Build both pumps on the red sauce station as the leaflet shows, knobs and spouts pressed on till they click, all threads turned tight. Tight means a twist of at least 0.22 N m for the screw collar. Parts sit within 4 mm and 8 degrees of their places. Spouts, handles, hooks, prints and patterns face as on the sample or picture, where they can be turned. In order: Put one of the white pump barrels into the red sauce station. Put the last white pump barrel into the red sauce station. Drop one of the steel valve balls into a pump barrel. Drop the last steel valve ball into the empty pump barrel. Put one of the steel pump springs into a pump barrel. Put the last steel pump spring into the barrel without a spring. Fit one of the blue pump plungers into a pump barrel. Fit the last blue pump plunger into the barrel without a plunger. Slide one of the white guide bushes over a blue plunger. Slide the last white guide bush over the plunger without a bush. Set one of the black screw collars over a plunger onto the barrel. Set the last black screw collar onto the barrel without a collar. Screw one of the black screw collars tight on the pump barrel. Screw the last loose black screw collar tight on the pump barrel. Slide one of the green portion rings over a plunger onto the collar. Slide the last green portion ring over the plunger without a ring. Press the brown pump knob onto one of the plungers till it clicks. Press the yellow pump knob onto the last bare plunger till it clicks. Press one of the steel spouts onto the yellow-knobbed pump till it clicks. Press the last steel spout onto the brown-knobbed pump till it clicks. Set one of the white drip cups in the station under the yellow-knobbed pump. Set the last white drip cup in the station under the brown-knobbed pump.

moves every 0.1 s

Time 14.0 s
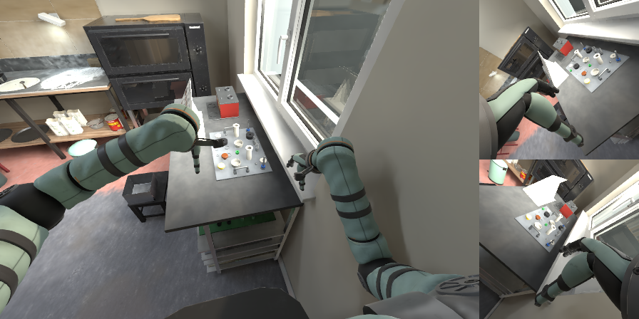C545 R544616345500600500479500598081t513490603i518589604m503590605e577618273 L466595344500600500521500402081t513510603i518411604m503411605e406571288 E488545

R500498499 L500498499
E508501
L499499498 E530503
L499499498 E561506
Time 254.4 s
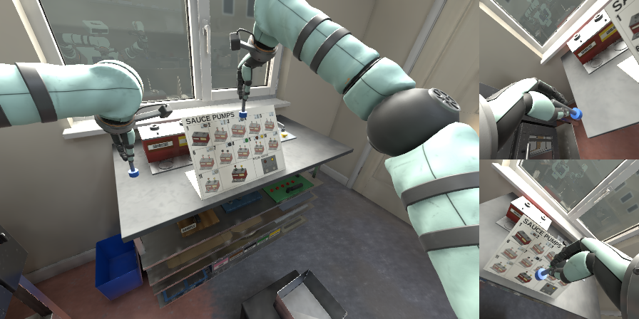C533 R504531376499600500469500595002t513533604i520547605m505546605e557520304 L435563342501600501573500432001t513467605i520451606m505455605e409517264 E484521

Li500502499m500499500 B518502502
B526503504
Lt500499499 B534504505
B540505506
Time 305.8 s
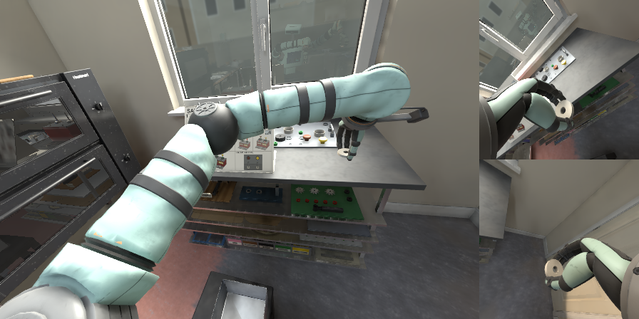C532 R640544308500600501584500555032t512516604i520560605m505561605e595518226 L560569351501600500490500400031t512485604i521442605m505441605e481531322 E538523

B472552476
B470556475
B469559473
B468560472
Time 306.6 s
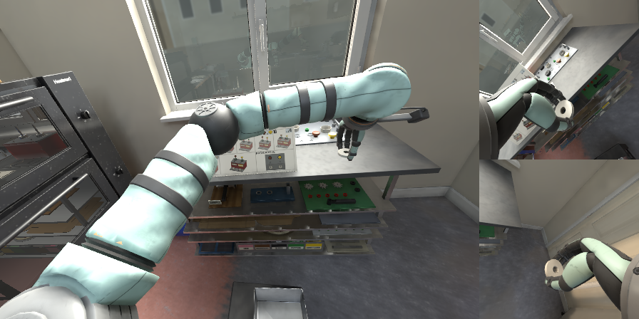C532 R640544308500600501584500555032t512516604i520560605m505561605e600519227 L560569351501600500490500400031t513485604i521442605m505441605e484531322 E538523

B469559474
B470556475
B472552476
B474548478
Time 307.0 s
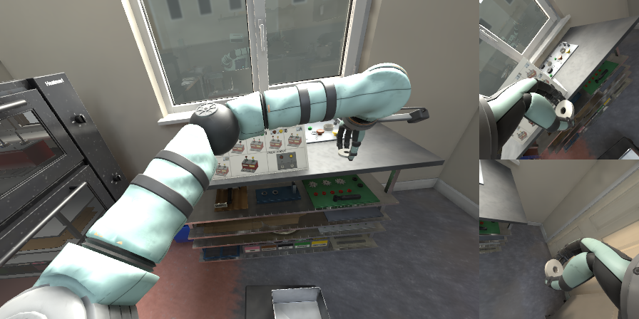C532 R640544308500600501584500555032t512516604i520560605m505561605e599519227 L560569351501600500490500400032t514486605i520442605m505441605e485531322 E538523

B477543480
B479538482
B482533485
B485527488
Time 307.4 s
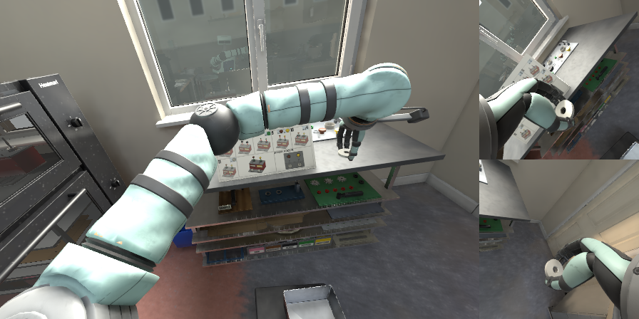C532 R640544308500600501584500555032t512516604i520560605m505561605e598519227 L560569351501600500490500400032t514486605i520442605m505441605e484531322 E538523

B489520491
Lt500483497m500507498 B493513494
B496507497
hold
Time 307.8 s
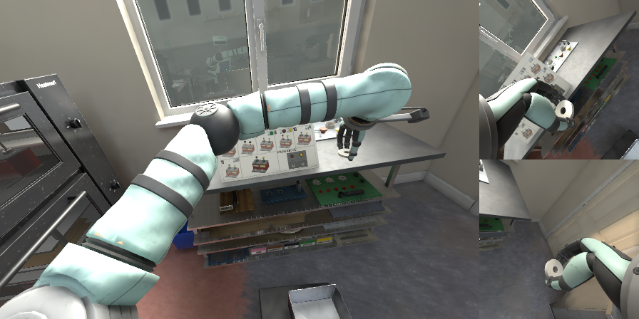C532 R640544308500600501584500555032t512516604i520560605m505561605e597519227 L560569351501600500490500400032t513486605i520442605m505441605e483531322 E538523

hold
hold
Rt500517496m501492497
hold
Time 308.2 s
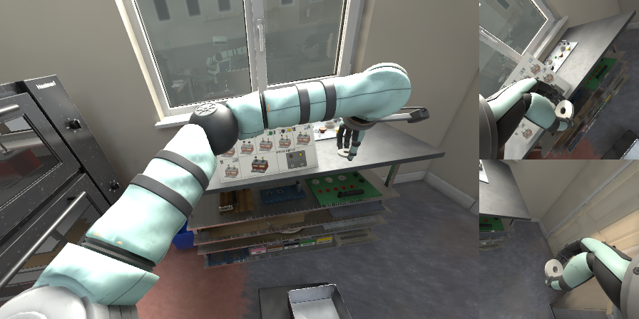C532 R640544308500600501584500555032t512516604i520560605m505562605e596519226 L560569351501600500490500400032t512486605i520442605m506441605e482531322 E538523

hold
hold
hold
B500501501
B500507508
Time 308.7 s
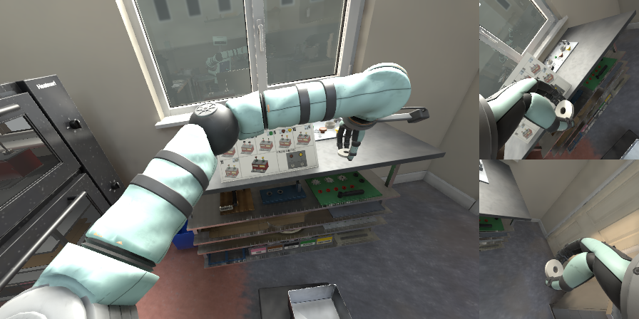C532 R640544308500600501584500555032t511517604i520560605m506562605e596519227 L560569351501600500490500400032t512486605i520442605m506441605e481531322 E538523

B499518519
B498531531
B497542543
Rt502516497 B497551553
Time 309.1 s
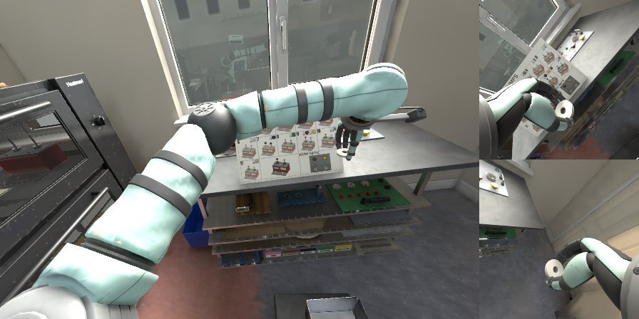C532 R639544309499600501584500555032t511517604i520560605m506562605e594518228 L559569351500600500490500400032t512486605i520442605m506441605e479531324 E538523

B496557560
B495561564
B494563566
B494563566
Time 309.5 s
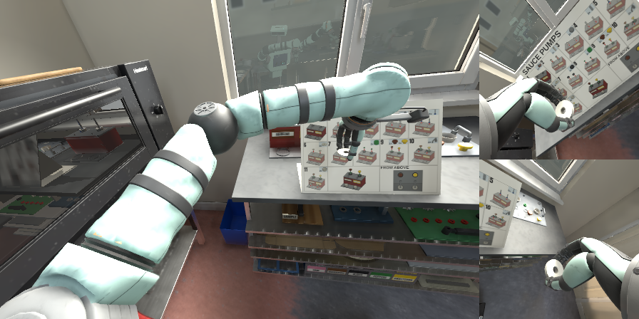C532 R640544308500600500584500555033t511516604i519560605m506562605e595518225 L560569350501600500490500400032t512486605i520442605m506441605e481530322 E538523

Rt503517496m499492498 B495559563
B495554558
B496547549
B498537539
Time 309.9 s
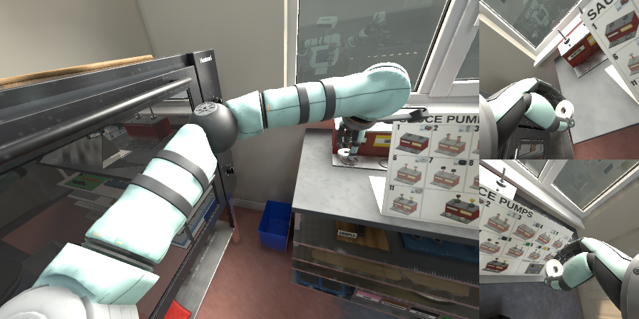C533 R640543308500600500584500555032t513516604i519560605m505562605e597518225 L560569350501600499490499400032t512486605i520442605m506441605e483530321 E538523

B499526527
B499514515
B501504504
Rt500517496 B507500500
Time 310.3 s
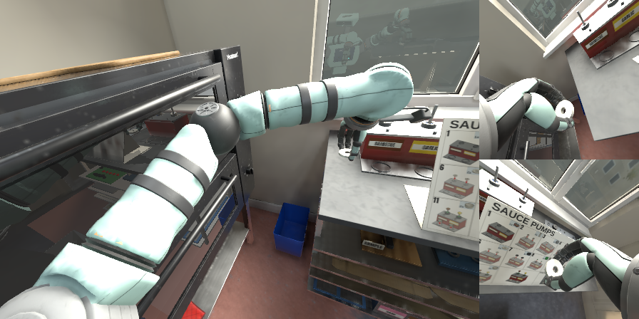C532 R641543308500600500584500555032t513516604i519560605m505562605e598519225 L561569350501600500490500400032t512486605i520442605m506441605e484530321 E538523

B516501500
B524502501
B531503501
B538505502
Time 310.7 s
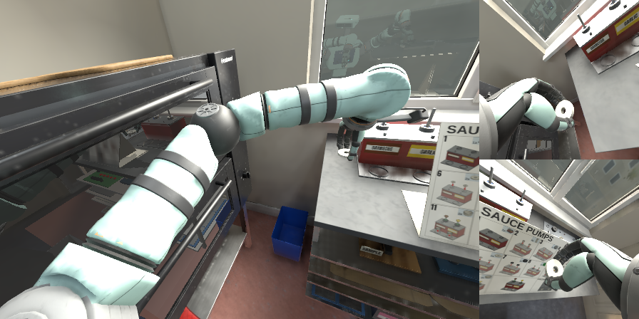C532 R640544309500600501584500555032t512517604i519560605m505562605e596519228 L561569351501600500490500400032t512486605i520442605m506441605e483531323 E538523

B544506502
B549505502
B552506503
B556507503
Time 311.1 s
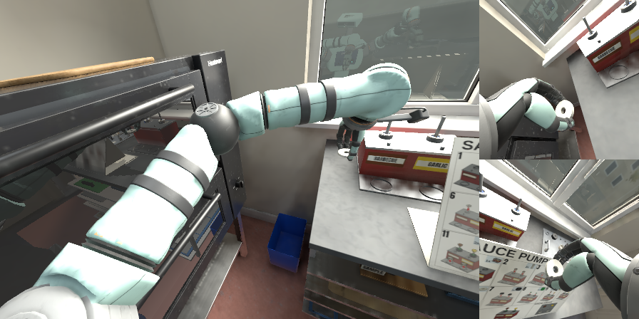C532 R640544309500600501584500555032t512517604i519560605m505562605e596519227 L560569351501600500490500400032t512486605i520442605m506441605e482531323 E538523

B558507503
B559507503
B558507503
B556506503
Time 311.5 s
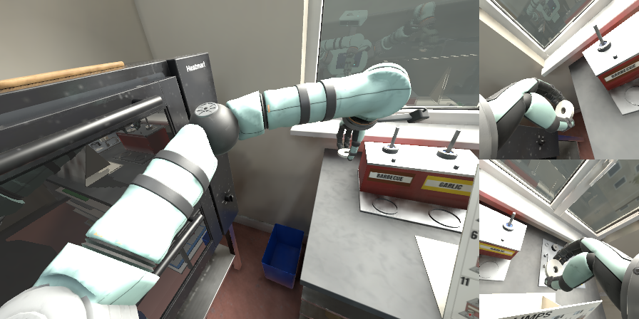C532 R640544308500600500584500555032t512517604i519560605m505562605e596519226 L560569350501600500490500400032t512486605i520442605m506441605e482531322 E538523

B554506503
B551506503
B545505502
B540505502
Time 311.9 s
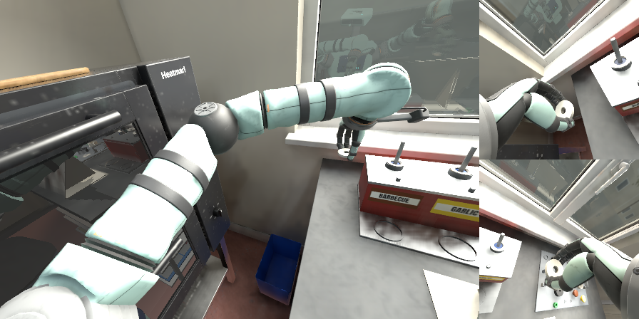C532 R640544308500600500584500555032t512517604i519560605m505562605e596518225 L560569350501600500490500400032t512486605i520442605m506441605e481530321 E538523

B533504502
B526503502
B519502501
B511501500
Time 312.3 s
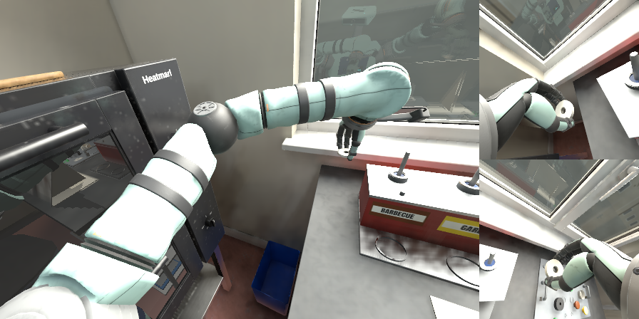C532 R640544308500600500584500555032t512517604i519560605m505562605e596518225 L560569350501600500490500400032t512486605i520442605m506441605e481530321 E538523

hold
hold
hold
hold
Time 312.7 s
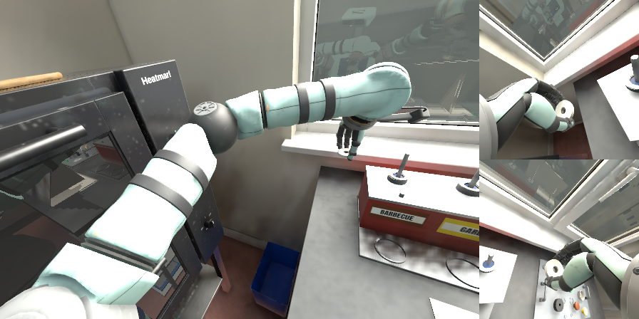C532 R640543308500600501584500555032t512517604i519560605m505562605e596518226 L560568350501600500490500400032t512486605i520442605m506441605e482530323 E538523

hold
hold
hold
hold
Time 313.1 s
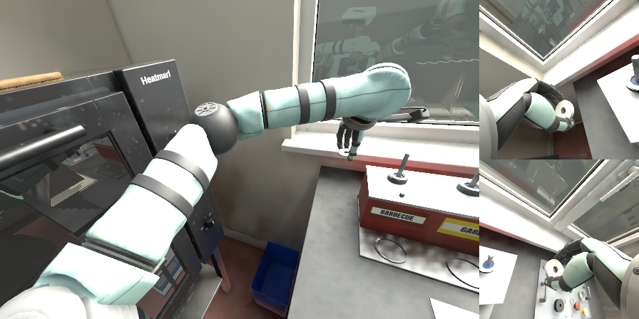C532 R640544308500600500584500555032t512517604i519560605m505562605e596519226 L560569350501600500490500400032t512486605i520442605m506441605e482531322 E538523

hold
E487497
E460490
E426482
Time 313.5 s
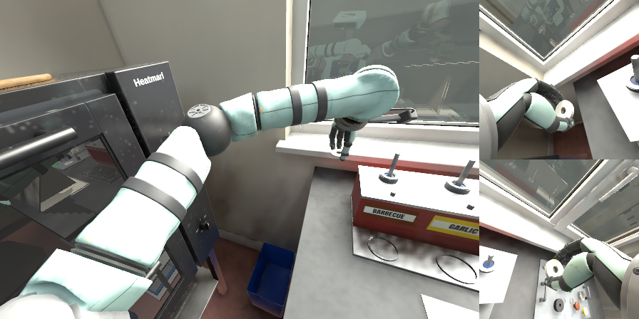C532 R635544316500600501580500559032t512517604i519560605m505562605e596519232 L553569354501600500496500400032t512486605i520442605m506441605e476531321 E535523

E395475
E376470
E371469
E383471
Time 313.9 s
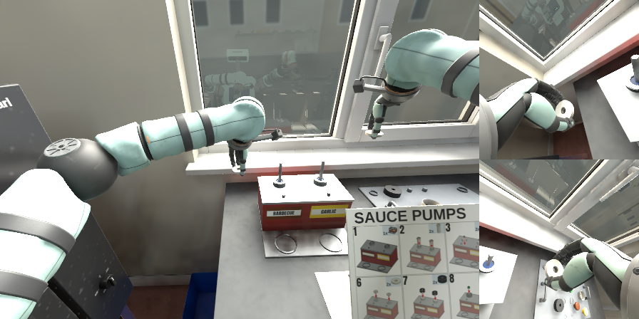C528 R586546362500600500550500587032t512517604i519560605m505562605e584521269 L496571364501600500536500407032t512486605i520442605m506441605e438533303 E511517

R499499498 E409477
E444486
hold
hold
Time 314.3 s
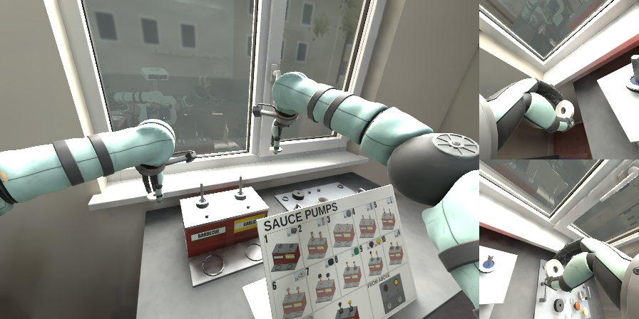C523 R528549385499600500515500599032t512517604i519560605m505562605e560523297 L444574353501600500568500427032t512486605i520442605m506441605e413535276 E489511

hold
hold
hold
hold
L506497503500504500500
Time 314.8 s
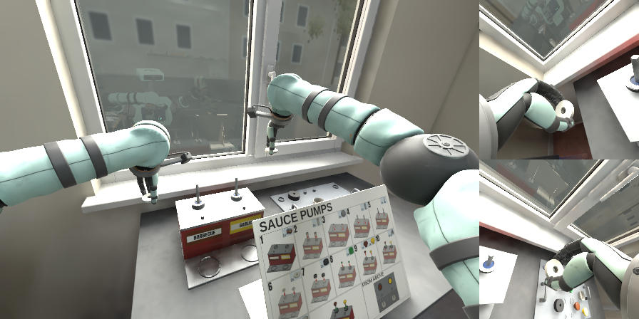C523 R526549385499600500513500599032t512517604i519560605m505562605e559524298 L442574353501600500568500427032t512486605i520442605m506441605e412536275 E488511

Rt500517496 L512494508500509500500
L518492513500514500500
L522490516500517500500
L523490517501518499500
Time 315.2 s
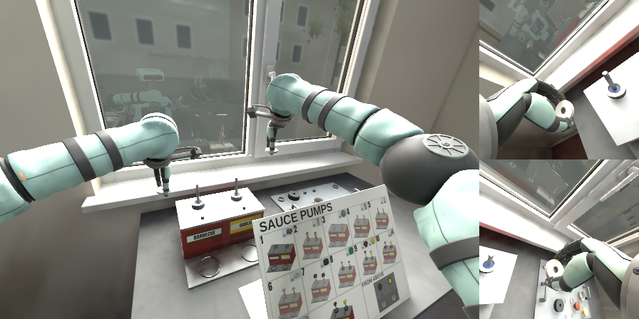C523 R526549385499600500513500599032t511517604i519560605m505562605e559524298 L451570359501600499551499414032t512486605i520442605m506441605e418537277 E488511

L524490517501518499500
L524490517501518500500
L523490517501519500500
L523490516501519499500
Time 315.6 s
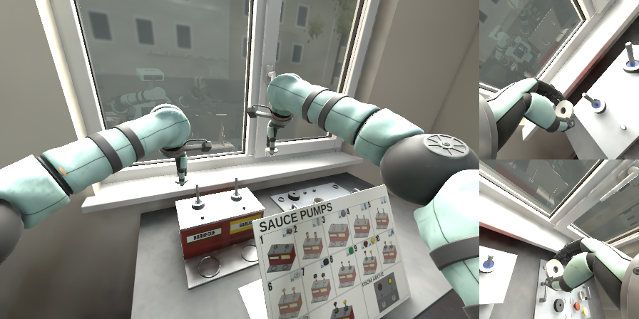C523 R526549385499600500513500599032t511517604i519560605m505562605e559523298 L461567367501600499524499403032t512486605i520442605m506441605e429539280 E488511

L523489516501517499500
L519490513501514500500
L514494508501511500500
L507497502
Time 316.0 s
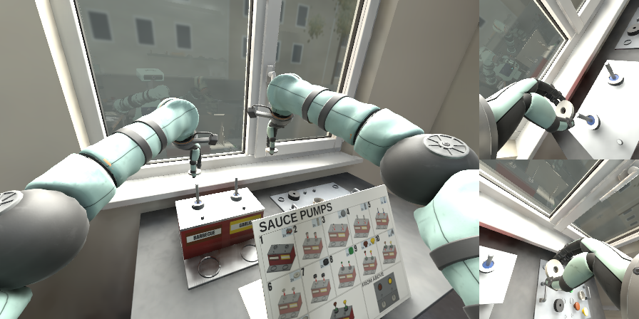C523 R526549385499600500513500599032t511517604i519560605m505562605e559523298 L469564373502600499505499400032t512486605i520442605m506441605e447537281 E488511

L501498498
L498498496501500500500
hold
hold
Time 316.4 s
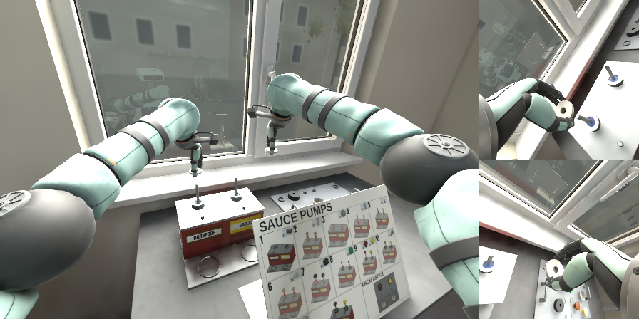C523 R526549385499600500513500599032t511517604i519560605m505562605e559523298 L469564374502600499505499400032t512486605i520442605m506441605e450537281 E488511

Rt503516496 L500510496501500501500
L502520495t502483496m499508497
L501519494500500501500
L499514495
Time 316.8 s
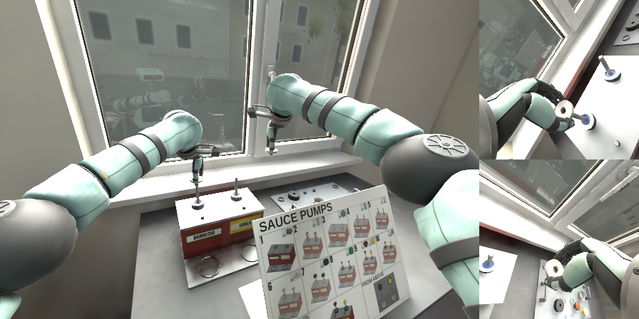C523 R526549385499600500513500599032t512517604i519560605m505562605e559523298 L470571373500600500505500400031t513485604i520442605m505441605e442541282 E488511

R500498497 L499512496
L500512497
L500517497
L499522497
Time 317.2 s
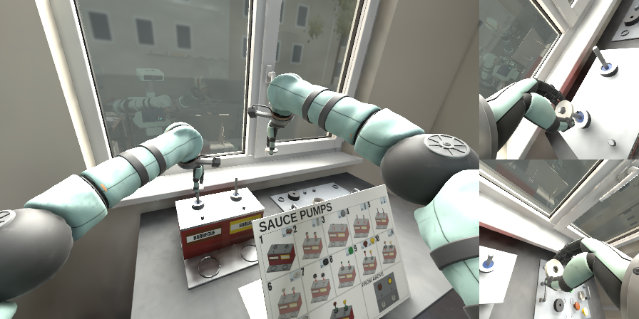C523 R526549385499600500513500599032t512517604i519560605m505562605e559523298 L470579373500600500505500400031t513485604i520442605m505441605e439545283 E488511

L499525498
L499524498
L499519497
L500514497t500487498i500506499m500506498
